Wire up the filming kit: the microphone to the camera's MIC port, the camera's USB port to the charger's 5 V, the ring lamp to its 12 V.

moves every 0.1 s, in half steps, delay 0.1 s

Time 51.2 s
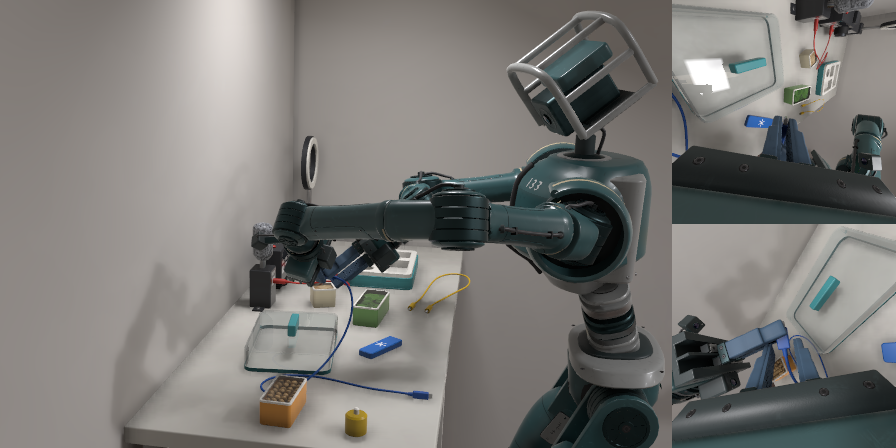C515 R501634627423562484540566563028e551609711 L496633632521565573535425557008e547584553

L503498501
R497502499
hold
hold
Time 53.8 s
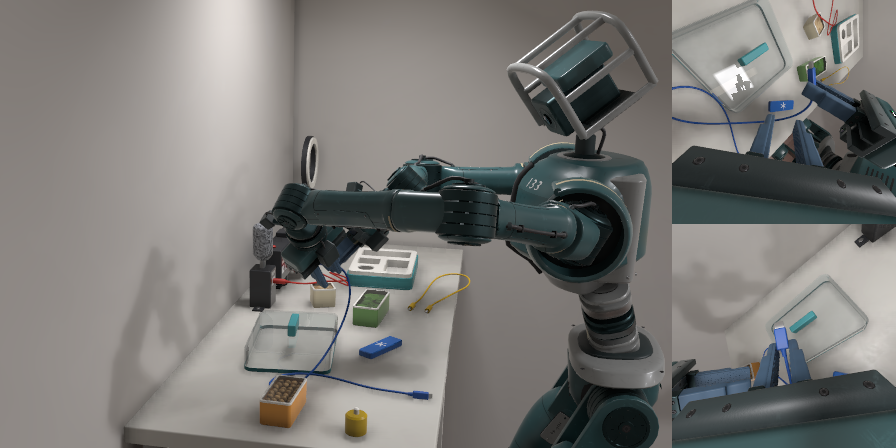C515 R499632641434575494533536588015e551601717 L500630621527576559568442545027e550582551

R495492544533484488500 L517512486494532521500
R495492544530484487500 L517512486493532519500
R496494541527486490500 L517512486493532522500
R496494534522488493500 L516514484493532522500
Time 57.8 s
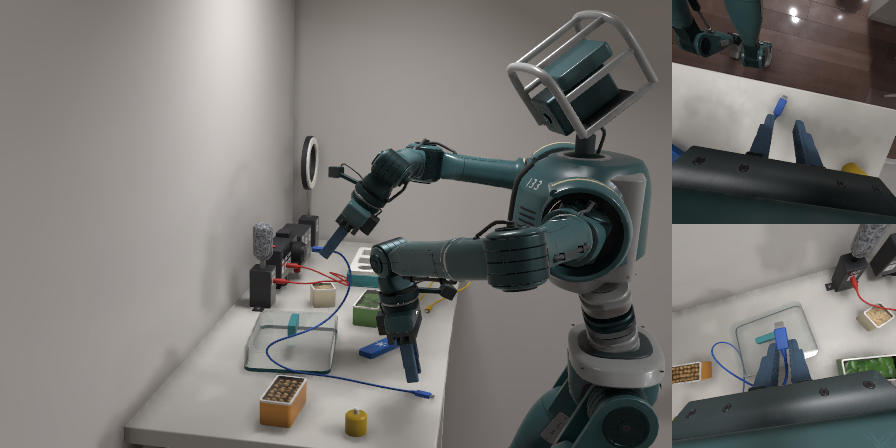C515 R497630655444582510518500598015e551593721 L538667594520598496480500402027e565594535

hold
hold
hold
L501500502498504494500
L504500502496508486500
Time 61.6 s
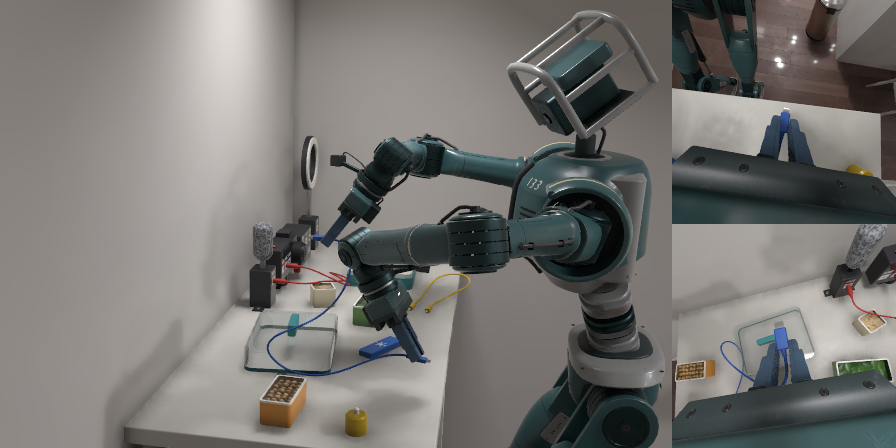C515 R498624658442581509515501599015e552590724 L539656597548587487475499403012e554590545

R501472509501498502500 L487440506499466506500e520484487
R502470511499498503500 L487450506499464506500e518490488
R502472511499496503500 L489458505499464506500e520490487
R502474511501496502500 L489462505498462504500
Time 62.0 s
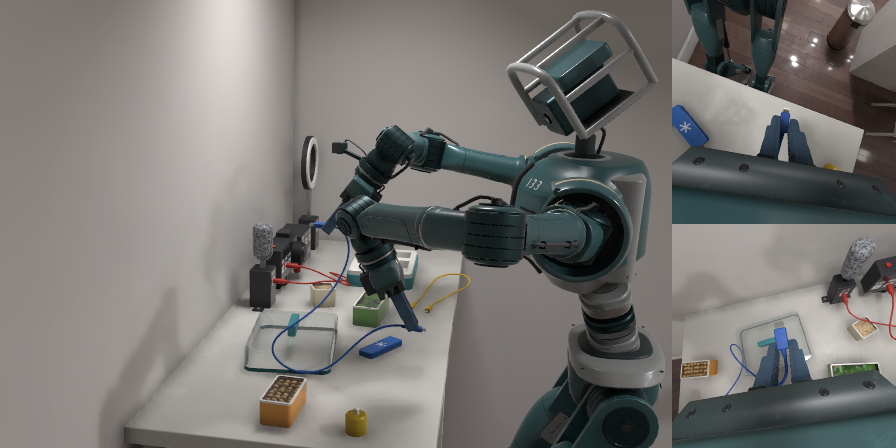C515 R498618660441580508513500599015e553587726 L537643598545589499500499400012e559587541

R501476512501496502500 L487462506498460504500
R501478512 L487462506498462504500
R501482512501498502500 L487462506499462506500
R502486513501498502500 L486462504499462506500
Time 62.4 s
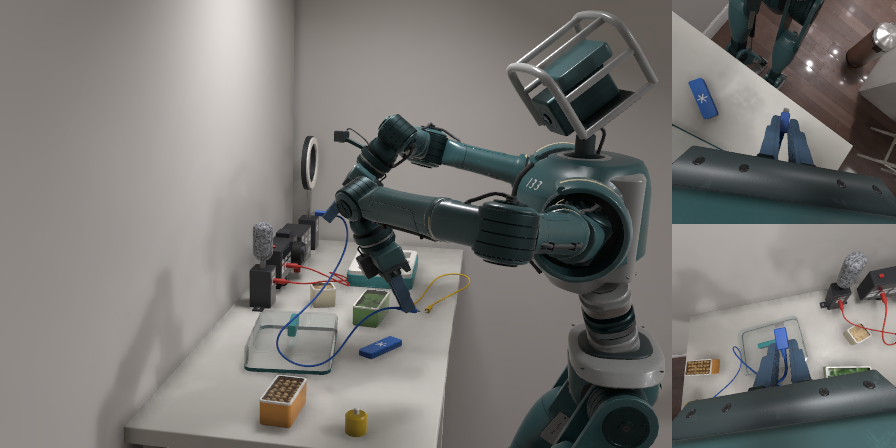C515 R498613662440579506510500599015e554585729 L534635599541591510528499404012e562585539

R502490513 L486462504499460503500
R503492515500498500500 L487462506499460503500
R503496515 L487468506499462503500
R501498516 L486470507499462503500
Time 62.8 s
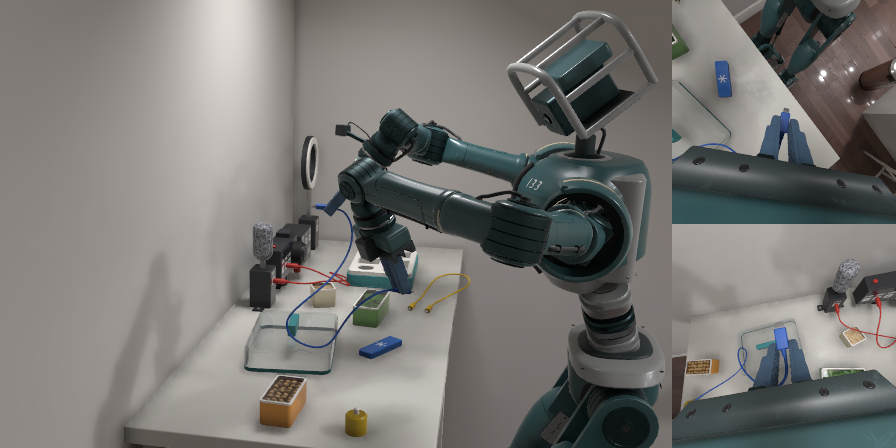C515 R499610665439579506509500600015e555584731 L531627601534592521554499416012e565585537

R500502514 L485474510499462503500e511492495
R500502514 L482476512501460502500e511492495
R501502516 L482480512501460502500e508494497
R501500516 L480484513502462499500e504494499
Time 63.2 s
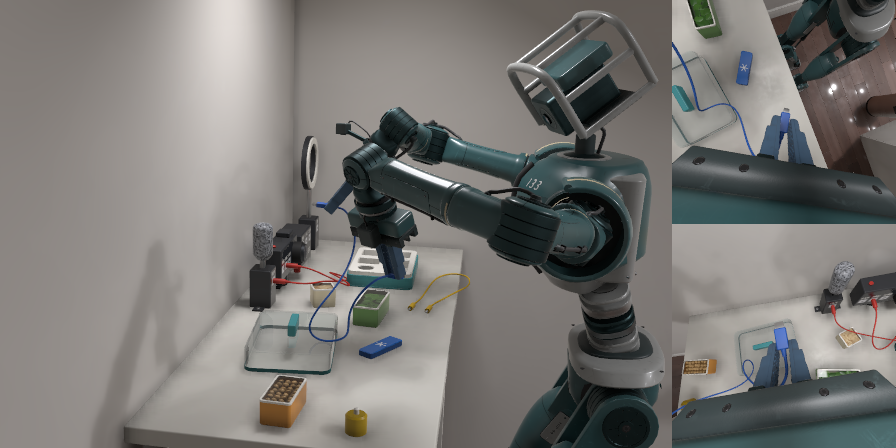C515 R499610668439579506509500600015e555584734 L528621603525592529575500434012e568583536

R503502515500498500500 L481486515502462499500
R501502516 L479488516504460499500
R501502516 L481488518503460501500
R501500516 L479488516503462501500
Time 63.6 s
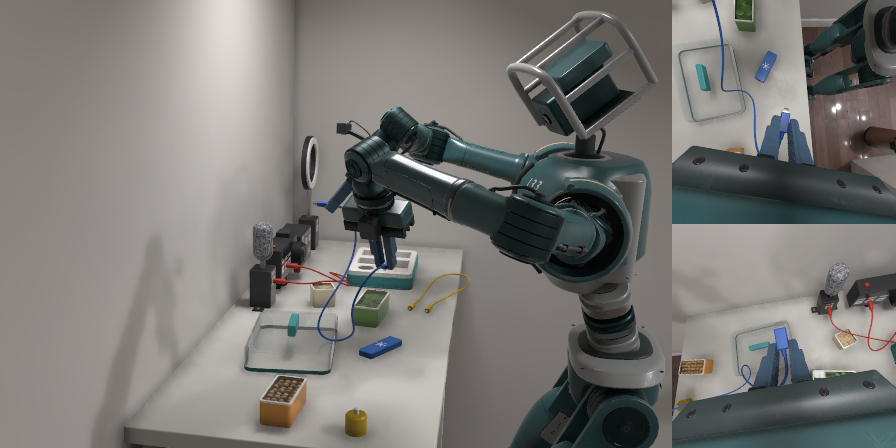C515 R499610671439579505508500600015e556585738 L524619605518592536589501454012e569583535

R503500519 L479488516504462499500
R503500522 L479490516504460499500
R503502522500498500500 L479490516503460498500
R502502525 L478490514502462499500
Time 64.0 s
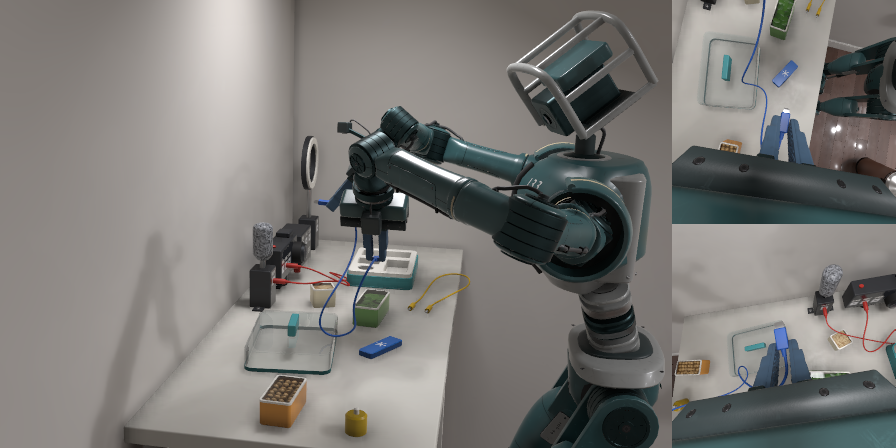C515 R500610675439579505508500600015e557586741 L520616609505590543599501485012e569583535

R504500528 L478492514503462501500
R504500531 L478494514503462501500
R504500531 L478494514504460502500e504492499
R504500531500498500500 L478494514504460502500e504488502
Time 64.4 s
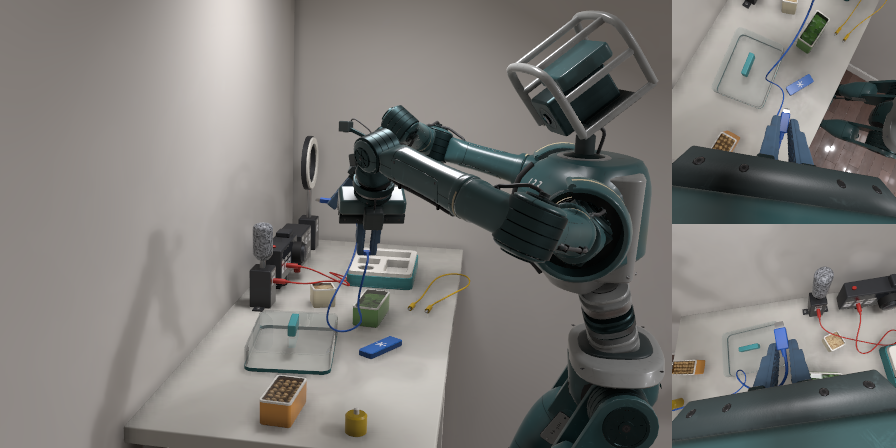C515 R500611681439579504507500600015e559587747 L515614612494589544599501513012e569582535

R505500533 L478496514504460502500
R505500533 L477498513503462501500
R504500531 L477500513503462501500
R505502533e518496527 L479500512502460503500
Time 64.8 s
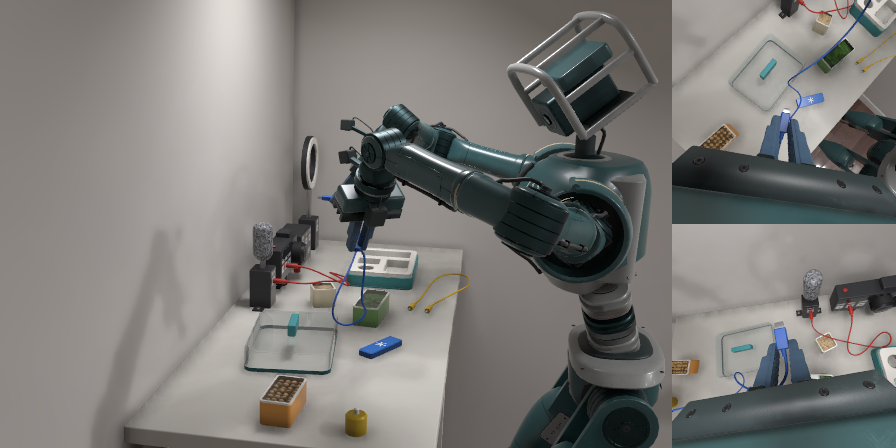C515 R501611687439579504506500600015e562588753 L510613615480588543591501540012e569580536

R505502533500498500500e519498528 L479500512502460503500
R505500533 L479500512502460503500
R505500533 L478500510504460502500
R505500533 L478500510504460502500
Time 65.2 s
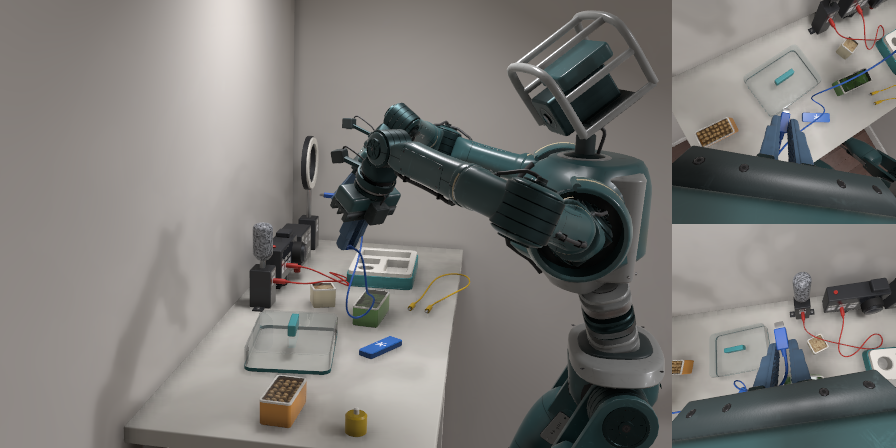C515 R502611694439579503505500600015e566588758 L506613617467587537576501565012e568577538

R505500533500498500500 L479500512502462503500
R505500533 L479500512501462502500e487468523
R503500529 L482500509501464502500
R503500522 L486498507501472502500
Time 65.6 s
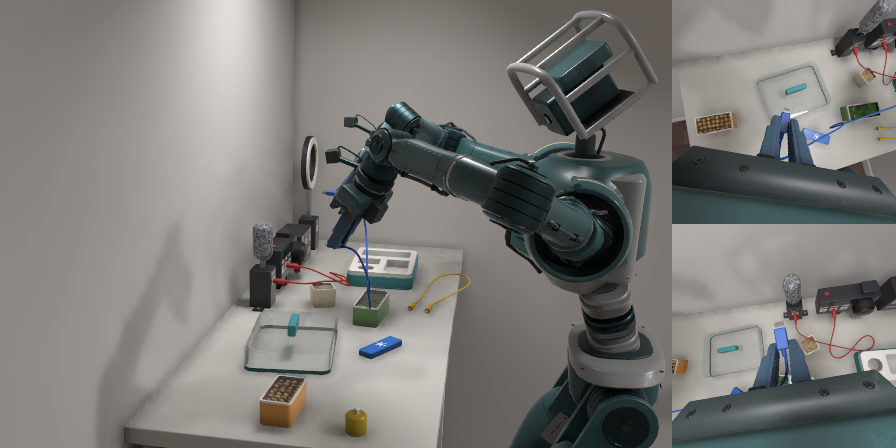C515 R503611701439579503504500600015e570589764 L501613620457586528555501583012e565572541

R502500513 L492500503501482502500
hold
L500500500
R500500500
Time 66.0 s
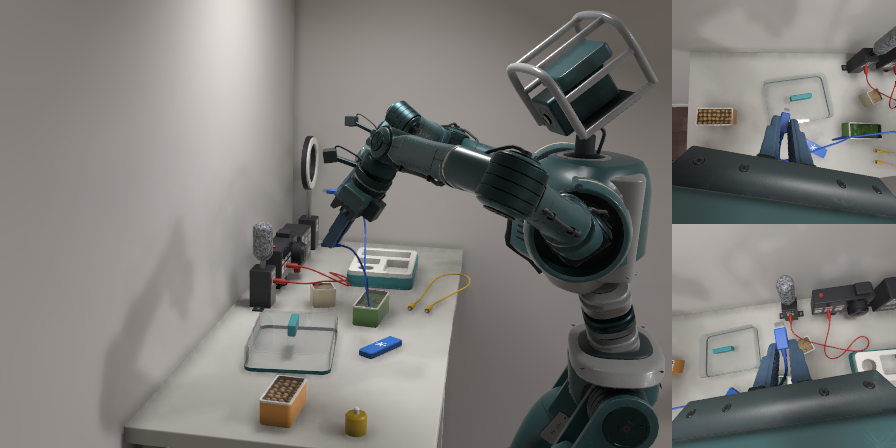C515 R503611704439579503504500600015e572590766 L499613620452585522543501590012e564569544

hold
hold
hold
hold
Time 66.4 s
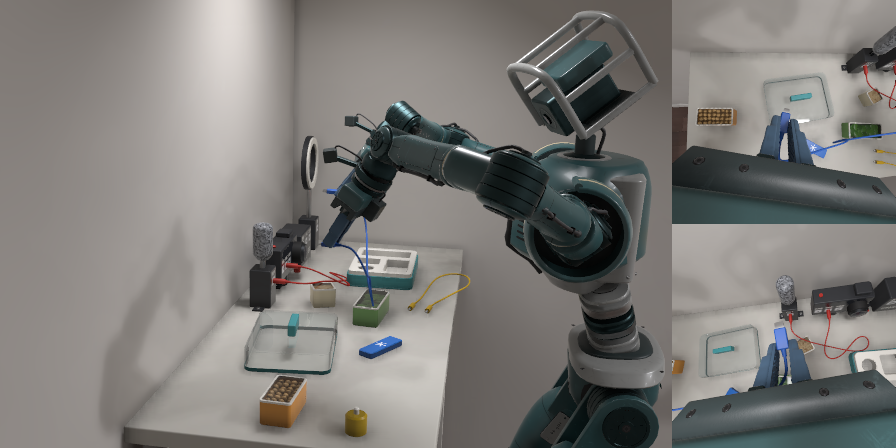C515 R503611704439579503504500600015e572590766 L499613621452585522543501590012e564569544

hold
hold
hold
hold
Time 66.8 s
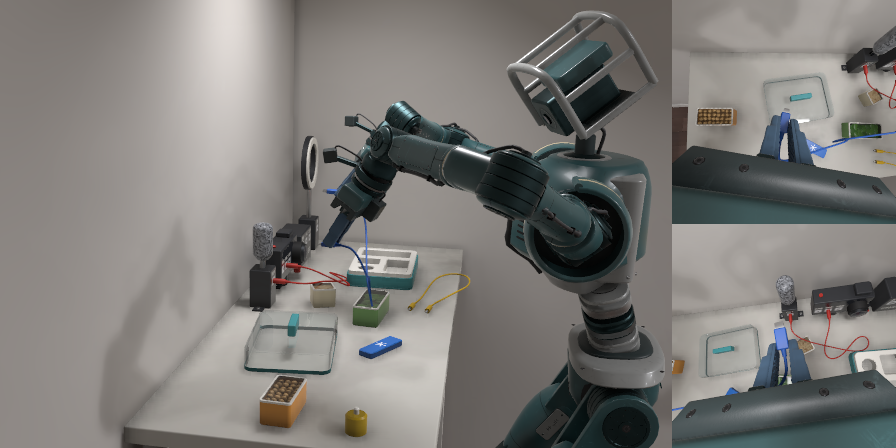C515 R503611704439579503504500600015e572590766 L499613621452585522543501590012e564569544

hold
B501497495
B504491483
B507482468
B510474454
B511470446
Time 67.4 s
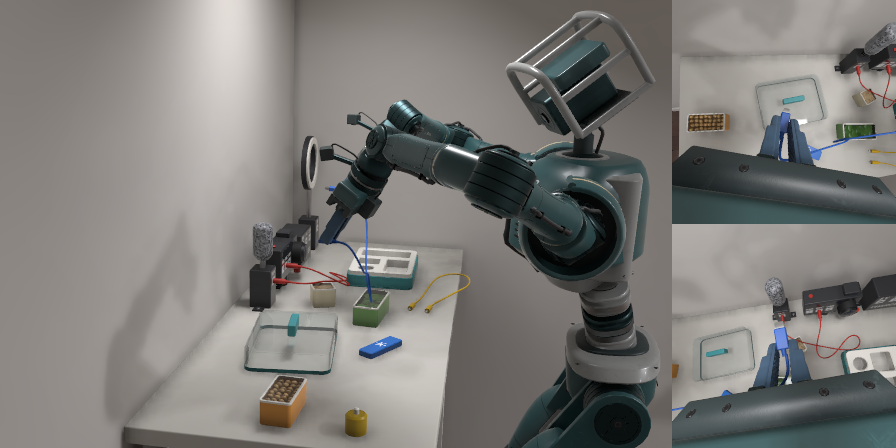C515 R505611713439579506509500600015e576590772 L497613629453585525547500588012e558569551

B511469444
B510472450
B508478461
B505487476
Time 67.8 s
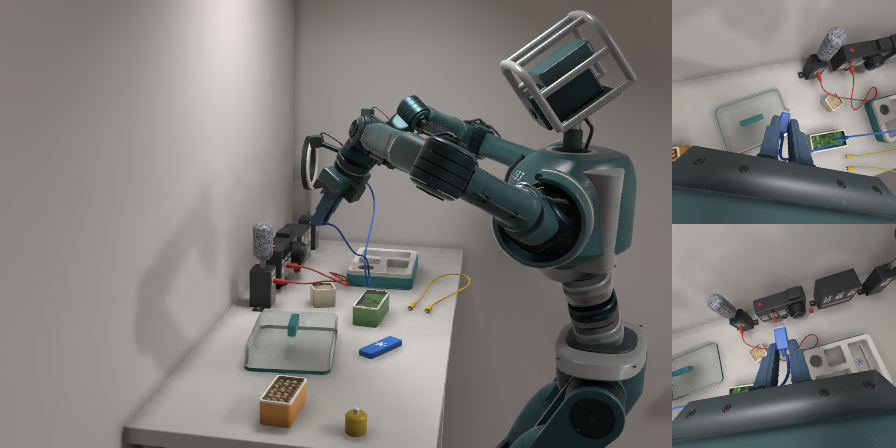C515 R514611746440579515524500597015e593590792 L493613664457585531560501580012e541569576

hold
hold
L499500496502500499500
L500500500
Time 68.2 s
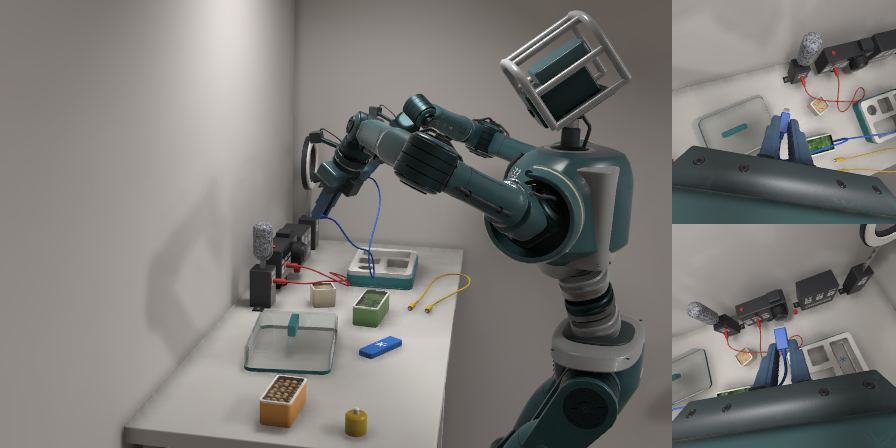C515 R517611754441579517528500596015e599590797 L493613673459585533563501577012e538569584

hold
hold
hold
hold
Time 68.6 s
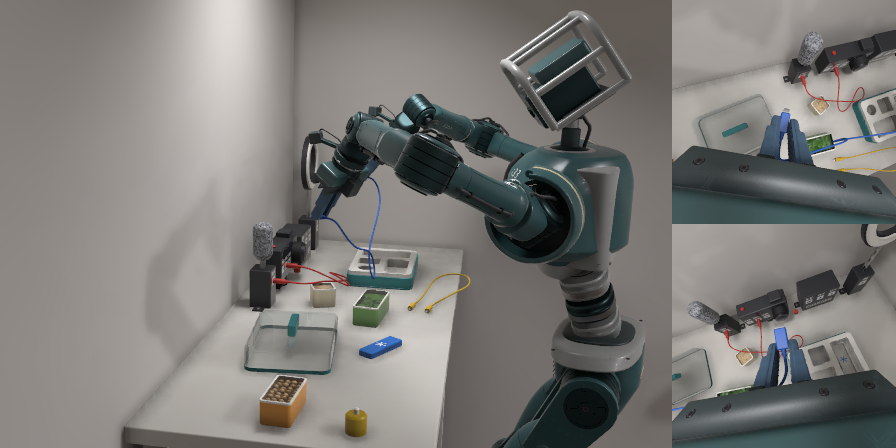C515 R517611753441579517528500596015e599590797 L493613673459585533563500577012e538569583

hold
R499502513500498500500 L504502521500502500500
R497506528499496498500 L508504548501504502500
R496512548499496498500 L513508578501504502500
